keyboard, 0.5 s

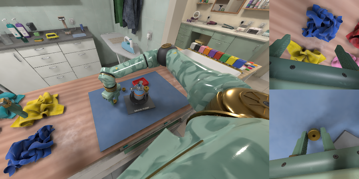R -131 478 355, 0 100 0, 52 0 86, 32. L -461 306 128, 0 100 0, -77 0 -64, 110. Base. Head -40 46. Camera 512, 0 72 70, 100 0 0

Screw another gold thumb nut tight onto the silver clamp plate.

R> d2 r25 w1 q11 x32
